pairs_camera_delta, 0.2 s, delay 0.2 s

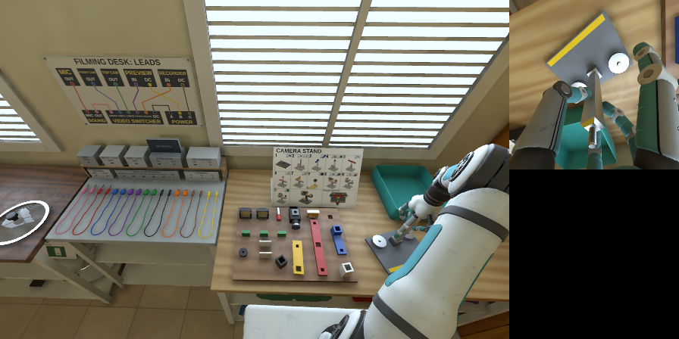R 612 209 873, 2 70 71, -26 -69 68, 23, tips 0 -20 145, 89 -29 145, 10 17 145, -10 17 146, -89 -29 145. Base. Camera 1722, 0 -70 -71

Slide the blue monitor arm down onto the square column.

position x=+0 y=-38 z=-39 grip=+7 thumb thumb_x=+0 thumb_y=-3 thumb_z=+1 index index_x=+18 index_y=-6 index_z=-10 middle middle_x=+3 middle_y=+3 middle_z=+2 ring ring_x=-4 ring_y=+3 ring_z=+1 little little_x=-17 little_y=-6 little_z=-11 | base forward=+0 left=+0 turn_left=+0.0
